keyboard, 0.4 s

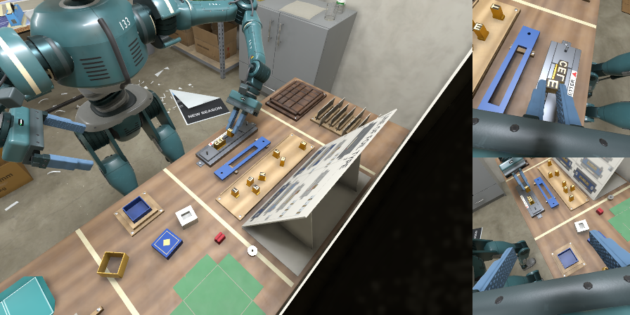R -326 394 369, 65 67 34, 46 0 -89, 110. L -13 610 649, -43 71 -56, -79 1 62, 17. Base. Camera 1534, 0 76 65, 100 0 0

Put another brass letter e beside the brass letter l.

L> a12 e4 x17
